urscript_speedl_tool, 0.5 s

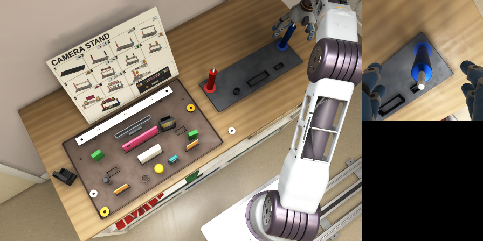R 442 966 722, -1 100 0, 100 1 -8, 115, tips 19 -67 150, 18 63 150, -18 69 149, -18 -67 149. Camera 1097, 0 94 34, 100 0 0

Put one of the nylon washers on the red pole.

speedl(in_tool([-0.016, -0.018, -0.024, 0.00, 0.00, -0.01]), a=5)
rq_move(18)
set_thumb([0.000, 0.015, -0.001])
set_index([0.000, -0.012, -0.002])
set_middle([0.000, -0.015, 0.000])
set_ring([0.000, 0.013, 0.000])
